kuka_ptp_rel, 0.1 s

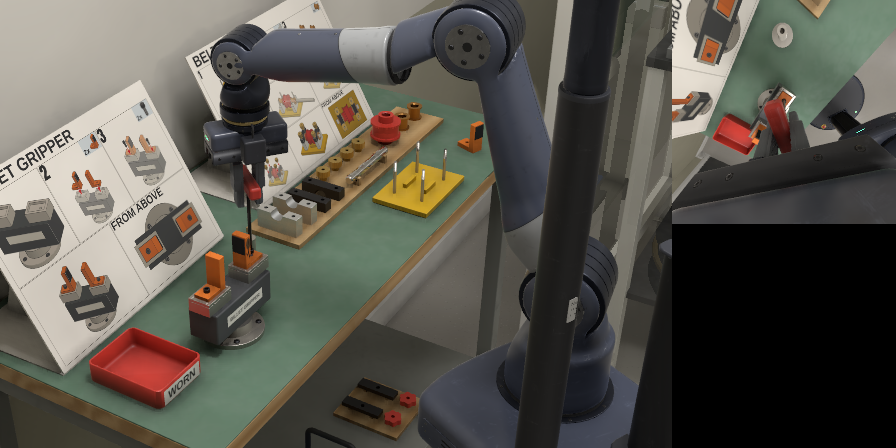R joints -33 29 71 -1 80 -134, 461 261 1109, 1 -1 -100, -22 -98 0, 17. Torso joints 530. Base. Camera -770 936 1934, 70 -47 -53, -56 -83 1

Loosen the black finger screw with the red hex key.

PTP_REL {A1 -0.02, A2 0.02, A3 -0.03, A4 0.01, A5 -0.02, A6 -1.33}
GRIP(0.1)
